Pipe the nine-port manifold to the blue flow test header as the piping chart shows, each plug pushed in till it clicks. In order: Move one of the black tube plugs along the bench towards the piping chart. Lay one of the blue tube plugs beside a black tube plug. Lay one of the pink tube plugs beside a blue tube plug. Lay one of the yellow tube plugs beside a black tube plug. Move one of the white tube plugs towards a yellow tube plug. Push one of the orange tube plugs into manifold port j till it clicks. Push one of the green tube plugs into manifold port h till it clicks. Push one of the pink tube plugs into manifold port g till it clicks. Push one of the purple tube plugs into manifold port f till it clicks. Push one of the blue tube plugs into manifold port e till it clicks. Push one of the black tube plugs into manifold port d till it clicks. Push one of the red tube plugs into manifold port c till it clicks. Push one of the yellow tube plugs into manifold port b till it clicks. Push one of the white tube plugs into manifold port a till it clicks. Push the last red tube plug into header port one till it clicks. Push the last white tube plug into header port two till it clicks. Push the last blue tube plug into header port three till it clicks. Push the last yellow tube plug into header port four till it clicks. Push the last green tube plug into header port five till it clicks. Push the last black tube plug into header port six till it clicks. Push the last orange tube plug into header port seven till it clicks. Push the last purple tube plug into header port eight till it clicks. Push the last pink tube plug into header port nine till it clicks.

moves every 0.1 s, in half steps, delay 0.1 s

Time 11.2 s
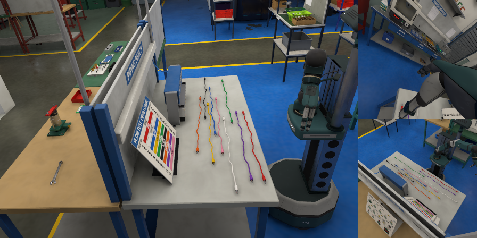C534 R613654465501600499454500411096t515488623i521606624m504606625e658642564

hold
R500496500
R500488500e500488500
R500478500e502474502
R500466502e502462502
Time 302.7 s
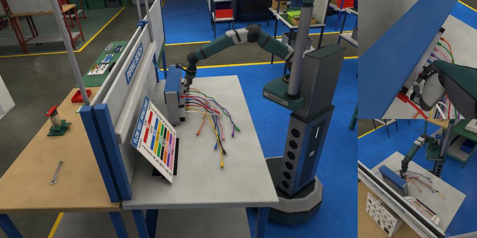C534 R491698615473576441501562579001t517536606i518558608m506545562e593614624

Rt502509495i502490494
R502500500t502508496i502491495
hold
Rm500500501
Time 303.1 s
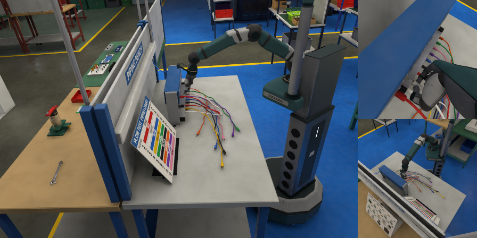C534 R492698615473576441501562579001t517535606i519558608m507545561e594613624

hold
hold
R500500500500496494500
R498498500501492488500
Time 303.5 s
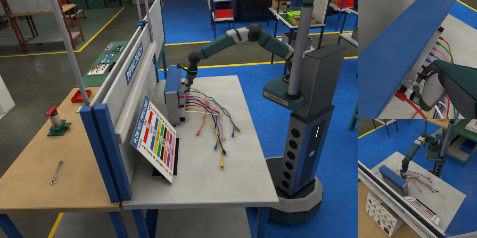C534 R492698615474576441501562579001t517535606i519558608m506545562e593614624

R496500502501490486500
R496500502501490486500
R498500500
hold
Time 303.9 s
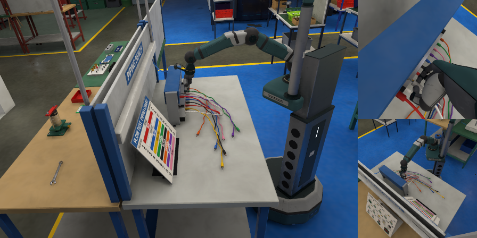C534 R492698616485579440502561579002t517535606i519558608m506546562e590619624

hold
hold
hold
R500498500
R498496502
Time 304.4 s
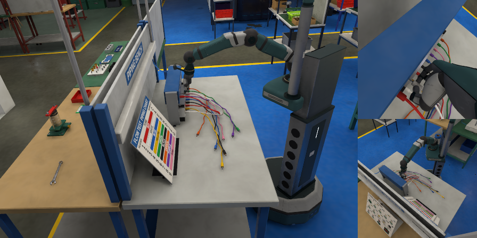C534 R492698615485579440502561579002t517535606i519558608m506546562e590619624

R494496502
R492500501
R490500501
R488498501500500500500
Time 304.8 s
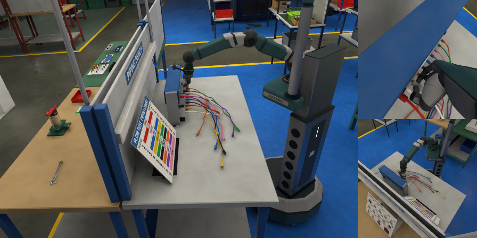C534 R490697616485579440502561579002t517535606i519558608m506546562e588621624

R488498501t502510495i502490494
R488498499t502512494i502488493
Rt503514493i502486491
R500500500500500500500t503516491i502484489
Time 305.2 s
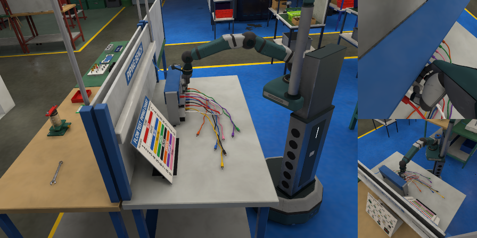C534 R489697616486579440502561579001t516536606i519558608m506546562e587623624

hold
Rt504516491
hold
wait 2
R500498500t503518489i503482487
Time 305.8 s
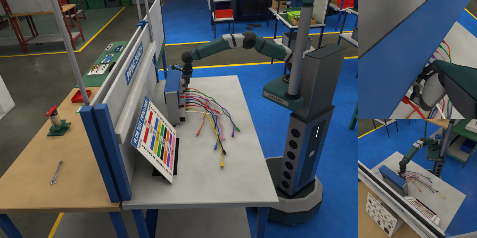C534 R490698616486579440502561579001t517536606i519558608m506546562e587623624

R500498498t504519489
R500500496500498500500
hold
R496500498
R494498500
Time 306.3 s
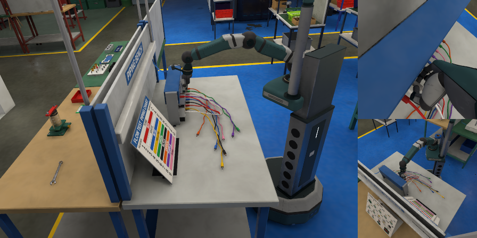C534 R490698616486579440502561579001t517536606i519558608m506546562e587623624

R492498499
R490500499
R490500499
hold
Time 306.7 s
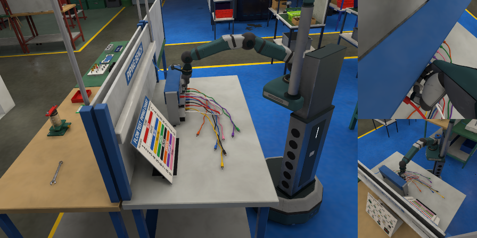C534 R488698616486579440502561579001t517536606i519558608m506546562e586625624

hold
hold
R500498500t504516491i503483489
R502498498t501507497i501492496
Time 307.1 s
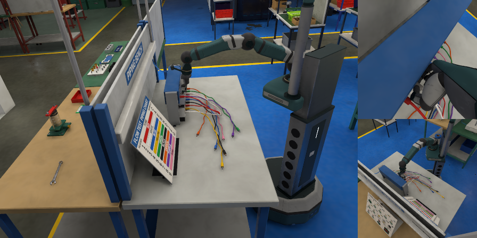C534 R488698616486579440502561579001t517536606i519558608m506546562e587624624

R504498498t500499500i500501500
R508498499t500497500i501503500
R510500499t500495501i500504499
R510500501
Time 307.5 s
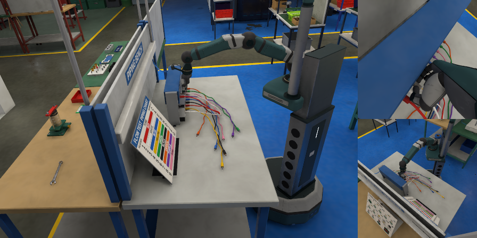C534 R490698615486579440502561579005t517533606i519561608m506546562e588623624

R506500500t500499500i500501500
Rt500500499i499501500m500499505
Rm500498507
Rt500499500m500498507
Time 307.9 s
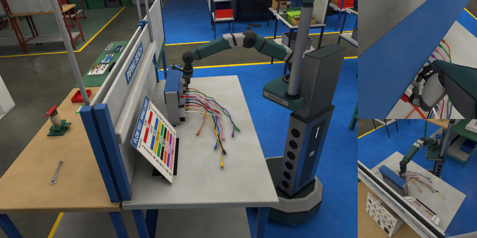C534 R490698615486579440502561579007t517532606i518563608m507544567e588622624

Rm500500506
Rm500500505
hold
Rt500505500i500495500
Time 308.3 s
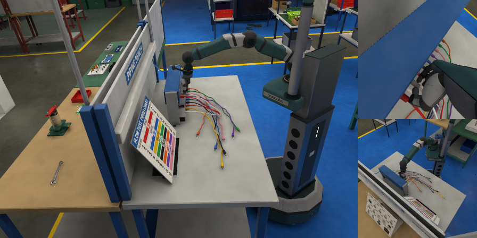C534 R490698615486579440502561579007t517531606i518563608m507543573e588622624

R500502500
R500504498t501504500i501495500
Rt501500500i500500499
Rt501504497i501494497m500500499
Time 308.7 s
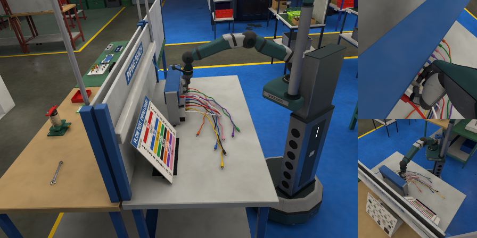C534 R490698615486579440502561579002t518535606i518559607m507543574e588622624

Rt501511493i502487493m500500497
Rt502517489i504482489
Rm500500497
R500498502t502519488i504481488m500500497
R500496504m500500497
